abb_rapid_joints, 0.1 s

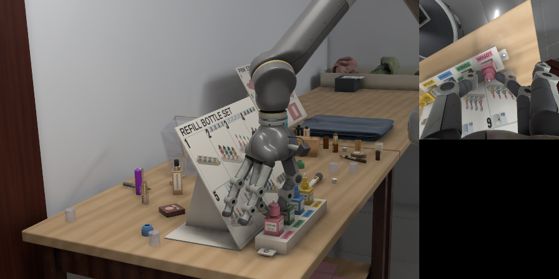R joints -63 40 -9 96 -5 52 -25, 384 482 99, 0 0 -100, 49 87 0, 24, tips 0 -24 176, 30 103 173, 0 23 178, -30 101 173. Torso joints 749. Base. Camera -64 1630 543, 45 -86 -24, -89 -46 -3
MoveAbsJ [-62.6,39.8,-9.0,96.1,-5.3,52.0,-24.9], vmax, fine, tool0;
g_MoveTo 23.8;
Set_thumb [0.0,-24.5,176.2];
Set_index [30.3,103.3,173.2];
Set_middle [0.0,22.6,178.4];
Set_ring [-30.3,100.7,173.4];
Set_torso [749.3];
Set_base [0.0,0.0,0.0];

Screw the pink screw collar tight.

MoveAbsJ [-62.9,39.8,-9.2,96.1,-5.1,52.0,-23.5], vmax, fine, tool0;
g_MoveTo 29.1;
Set_thumb [0.0,-27.4,175.2];
Set_index [30.3,108.0,170.0];
Set_middle [0.0,26.0,177.4];
Set_ring [-30.3,101.6,172.8];
